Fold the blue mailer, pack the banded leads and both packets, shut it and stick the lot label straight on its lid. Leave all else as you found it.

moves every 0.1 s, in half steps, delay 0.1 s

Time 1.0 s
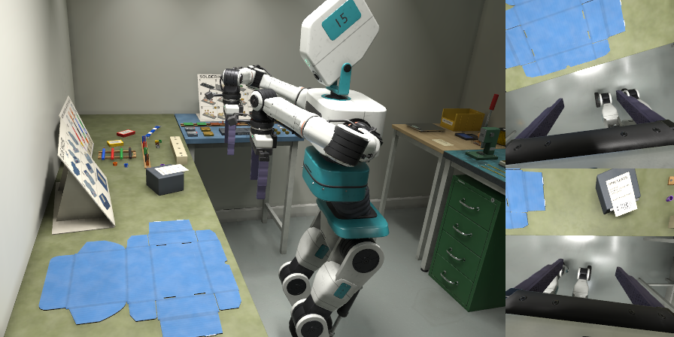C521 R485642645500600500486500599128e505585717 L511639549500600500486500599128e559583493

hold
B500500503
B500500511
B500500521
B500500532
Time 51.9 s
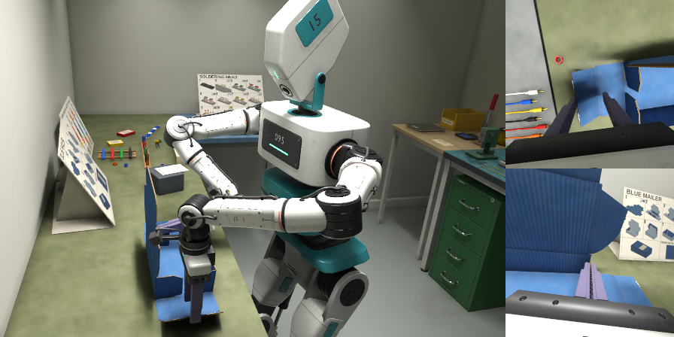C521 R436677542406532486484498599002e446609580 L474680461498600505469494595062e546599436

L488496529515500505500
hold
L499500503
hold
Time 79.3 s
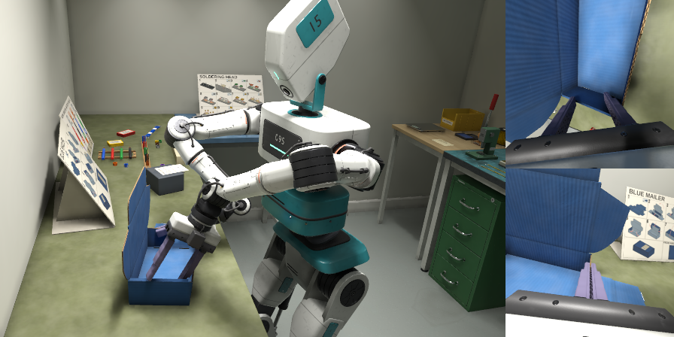C521 R437677541407533484482498598002e447609579 L453676477454587480583550526069e532581447

L508544499515502463500
L511546500514502462500
L513548501514502460500
L514550503514500460500
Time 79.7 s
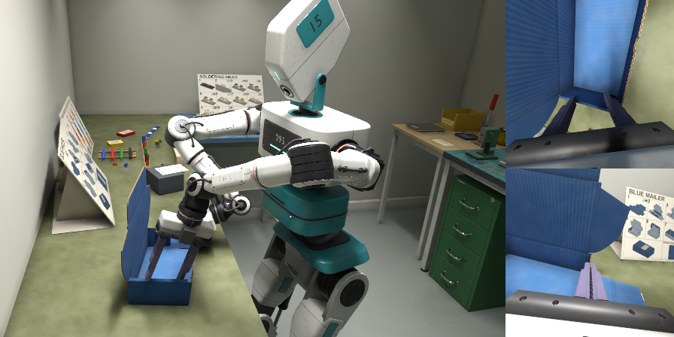C521 R437677541407533484482498598002e447609579 L454675477469594486590534528068e531580448

L514552503515498463500
L514554503512500471500
L514554503506500478500
L513544505504496479500
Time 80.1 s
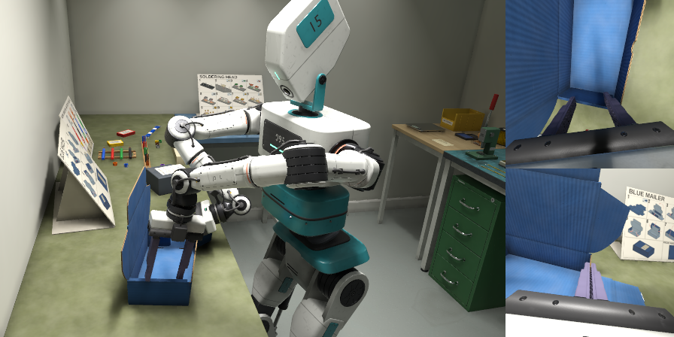C521 R437677541407533484482498598002e447609579 L454674478480598492593522530068e528582449

L512530508506492478500
L511528506
Le484512509
hold
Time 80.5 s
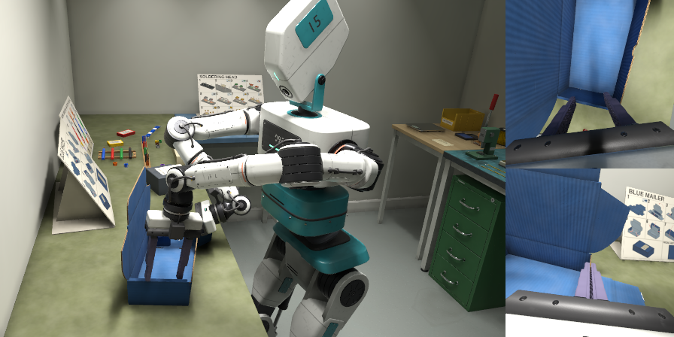C521 R437677541407533484483498598002e447609579 L454673478484598492592518534069e527582451

hold
L510520504504500488526
L510510504504500490500
L506506504506506500500
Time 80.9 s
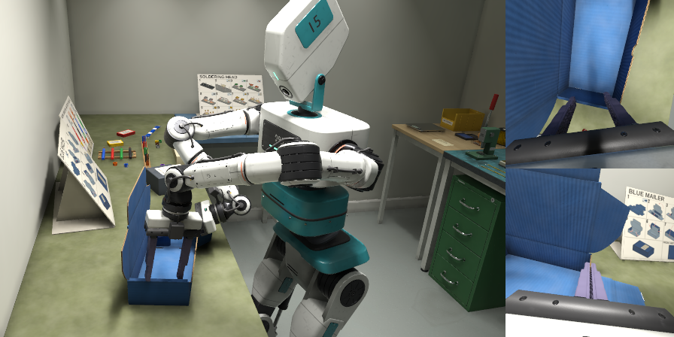C521 R437677541407533484483498598002e447609579 L454673478486599492593516534068e526581451

L496504502507512512500
L487500499507512521500
L487498499505510524500
L488502498506498526500
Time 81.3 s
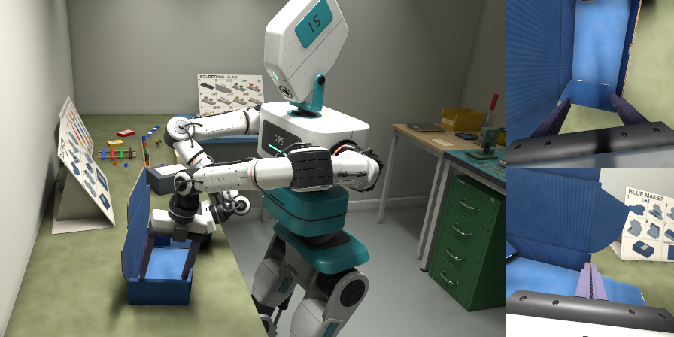C521 R437677541407532484483498598002e447609579 L453672479474597498592525529095e531582447

L490506497506486526500e531502481
L490508497506480526500e526500485
L490508497507480527500
L491508499509480522500
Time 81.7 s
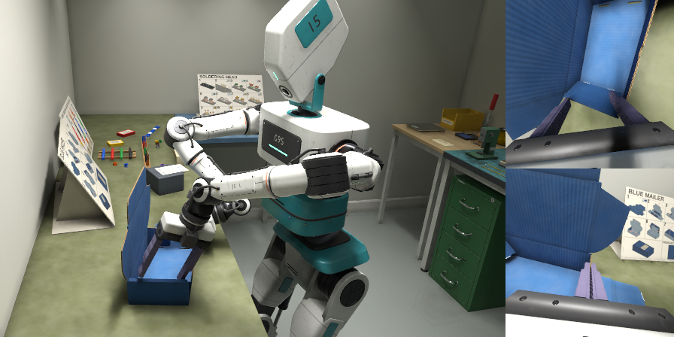C521 R436677541407533485483498598002e447609579 L451673478456590499582541540095e538583442

L493510499511482517500
L492508497511482515500
L492508497511482515500
L492508497511482515500
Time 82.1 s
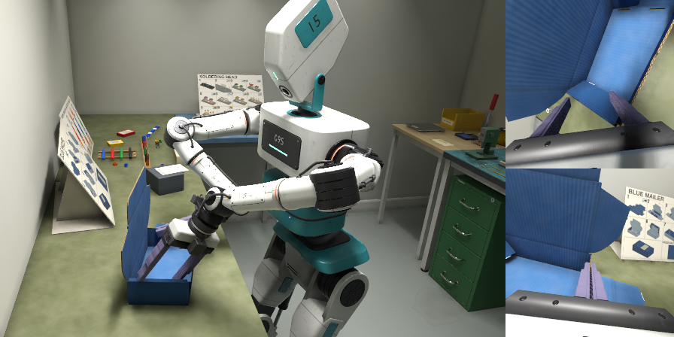C521 R437677541407533485483498599002e447609579 L450674478444583498569548555095e543587439

L492508497512482514500
L490508496514480514500
L487510495516480513500
L487512495515482511500
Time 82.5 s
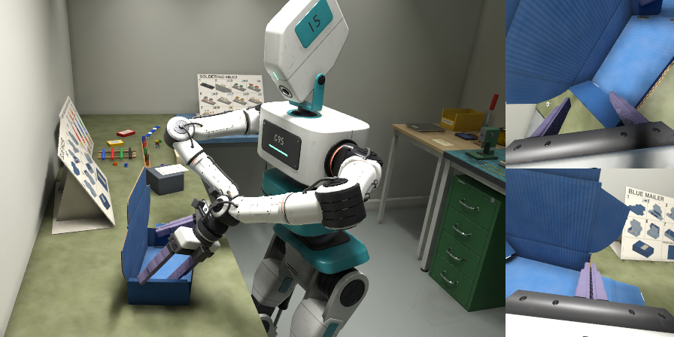C521 R436677541407533485483498599002e447609579 L448675477435576498554548569095e546594436

L485512495515482511500
L485512495515480511500
L487510495515480511500
L489512494517482510500e509526496
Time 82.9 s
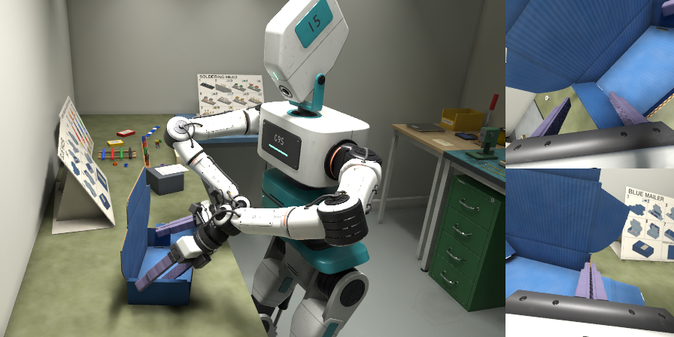C521 R436677541407533485483498599002e447609579 L446677476429571497539543582095e548602435

L489514494521482509500
L487512495521482509500
L487512495521482509500
L490512496521480509500
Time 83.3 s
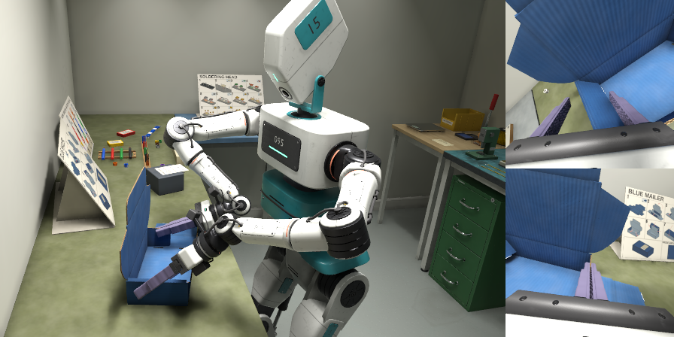C521 R436677542407533485483498599002e447609579 L444680475425566497524531592095e550609434

L490512496521480509500
L485514495521480509500
L485516495521478509500
L485516495523478508500
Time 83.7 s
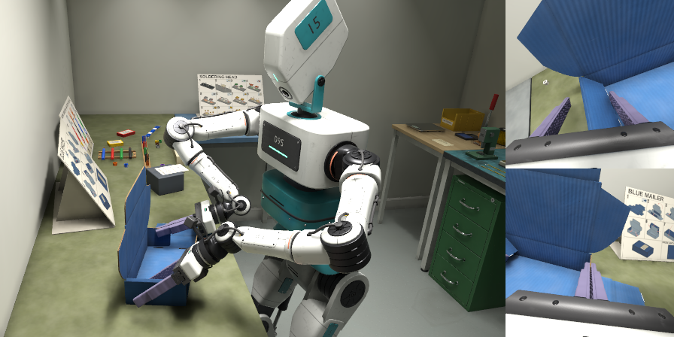C521 R436677542407533485483498599002e447609579 L441682474421562496507516598095e552616435

L485514495521480509500
L490510496513486505500
hold
hold
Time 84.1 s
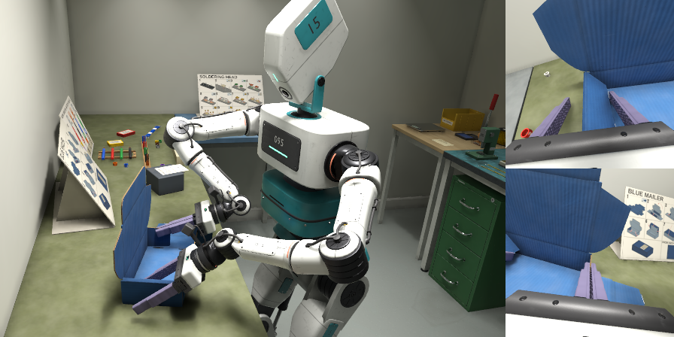C521 R436677542407533485483497599002e446609579 L439685474419559493494503600095e552623436

hold
L471496499500506500460
L449492502500512500460e466478507
L461494501500508500460
L486498497498502501460
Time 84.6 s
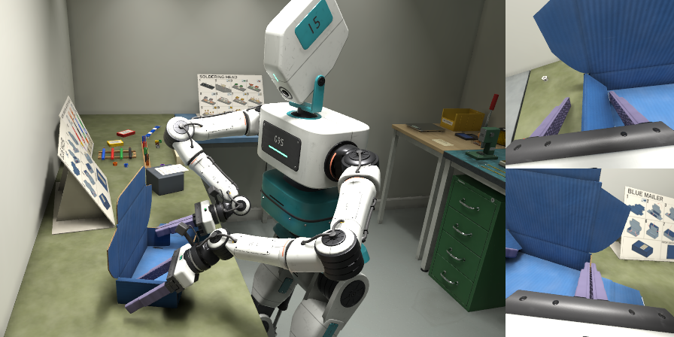C521 R436677542407533485484497599002e447609579 L434684474419559497499503600088e548621437

L498500496500500500460
L499502498500500500460
L499502498500500500460
L499502503500500500490
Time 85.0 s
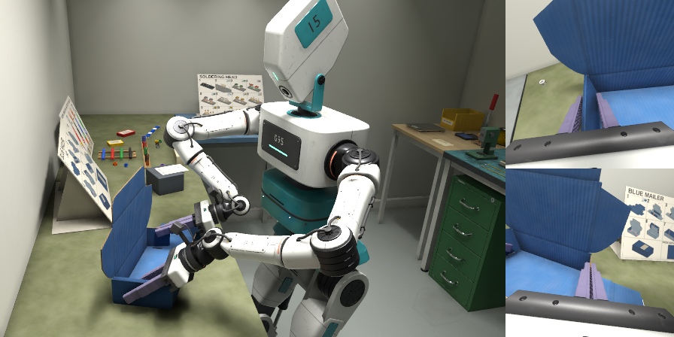C521 R436677542407533485483497599002e447609579 L432683474419559498500504600023e547620437

L494502502498498501492
L494504500498494501494
L494504500496492500494
L496502500496494500493
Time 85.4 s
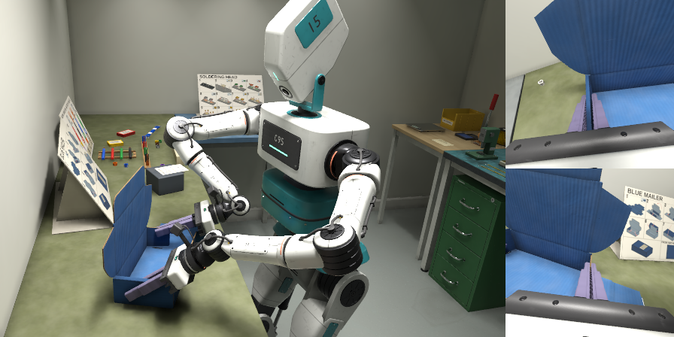C521 R436677542407533486484497599002e446609579 L433683474419559502503502600014e548619437

L496504502496494502494
L494504500496492502494
L494504500496492502495
L494502500496492502495
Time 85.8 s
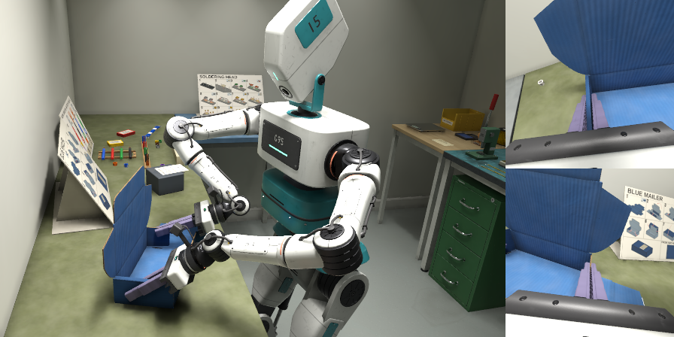C521 R436677542407533486484497599002e446609579 L433683474419559502504502600011e548619436

hold
hold
hold
hold
hold
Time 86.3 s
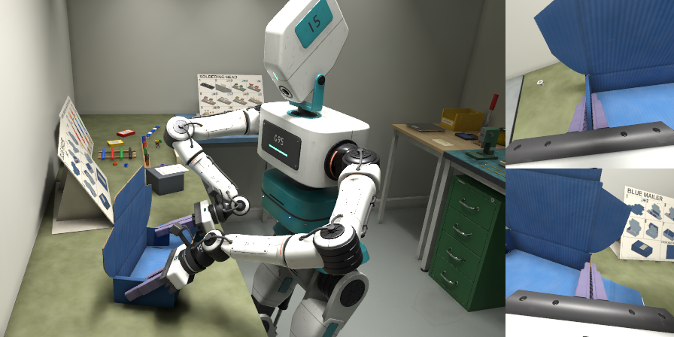C521 R436677542407533486484497599002e446609579 L433683474419559503504502600010e548619436

hold
L496504500497498499500
L498502501501504497500
L508504499499498498495
L520502501499490498500
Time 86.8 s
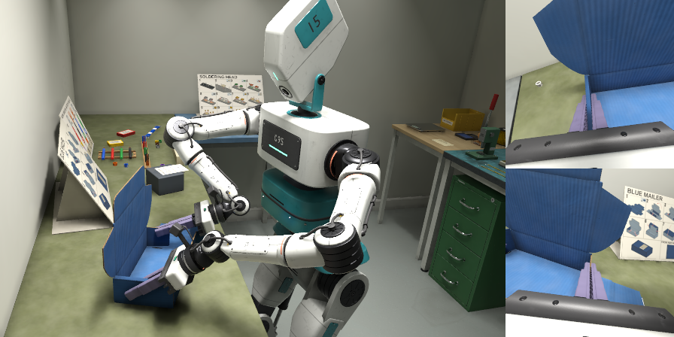C521 R436677542407533486484497599002e446609579 L433683474420559506507501600009e548618436

L532500504499486498500
L539500506499482498500
L544502508499480498500
L546502511498480496500
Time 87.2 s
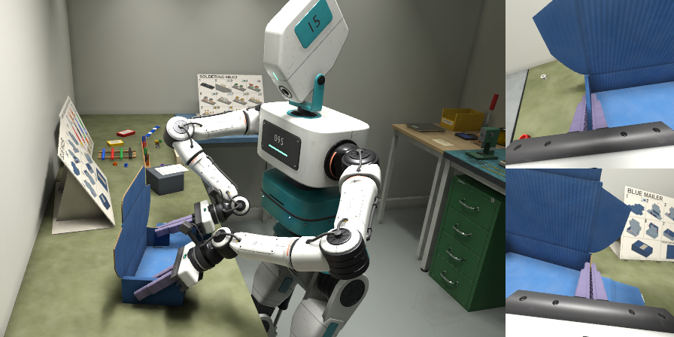C521 R436677542407533486484497599002e446609579 L440683475420559497497501600009e553621436

L547502513498480496500e500512504
L547502515500478496500e495510504
L544502517500480496500
L537502517500482496500
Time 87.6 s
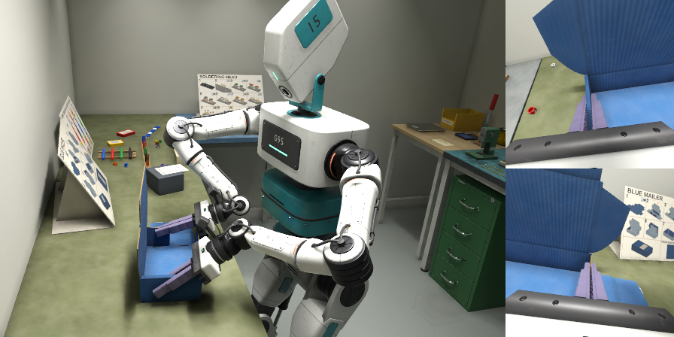C521 R436677542407533486484497599003e446609579 L450683477421559484481501598009e554625436

L530504516500486496500
L523504514500488496500
L513508512
L506510510
